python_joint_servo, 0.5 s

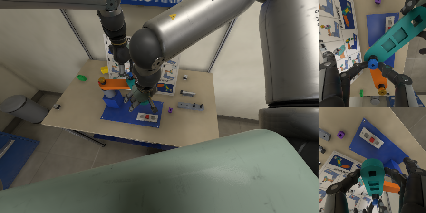R joints 117 16 -104 130 -70 -4 95, 428 -7 1050, 33 11 -94, -32 95 0, 51, tips 0 -36 145, 23 78 145, 0 33 146, -23 78 145. L joints 122 9 -118 87 -69 32 136, 562 38 1091, 1 0 -100, -87 49 -1, 20, tips 0 20 144, 23 -94 137, 0 -17 146, -23 -94 137. Torso joints 772. Base. Camera 121 -15 1482, 49 -11 -86, -22 -98 0
right.servo_j([2.049, 0.274, -1.822, 2.267, -1.221, -0.074, 1.657])
right.gripper.move(0.051)
right.move_thumb(0.000, -0.036, 0.145)
right.move_index(0.023, 0.078, 0.145)
right.move_middle(0.000, 0.033, 0.146)
right.move_ring(-0.023, 0.078, 0.145)
left.servo_j([2.122, 0.164, -2.054, 1.516, -1.210, 0.554, 2.381])
left.gripper.move(0.020)
left.move_thumb(0.000, 0.020, 0.144)
left.move_index(0.023, -0.094, 0.137)
left.move_middle(0.000, -0.017, 0.146)
left.move_ring(-0.023, -0.094, 0.137)
torso.move(0.772)
base.move(0.000, 0.000, 0.000)

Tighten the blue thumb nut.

right.servo_j([2.050, 0.273, -1.821, 2.266, -1.222, -0.074, 1.659])
right.gripper.move(0.036)
right.move_thumb(0.000, -0.024, 0.143)
right.move_middle(0.000, 0.015, 0.142)
left.servo_j([2.236, 0.106, -2.238, 1.556, -0.986, 0.667, 1.410])
left.gripper.move(0.005)
left.move_thumb(0.000, 0.005, 0.138)
left.move_index(0.023, -0.088, 0.141)
left.move_middle(0.000, 0.006, 0.136)
left.move_ring(-0.023, -0.087, 0.141)
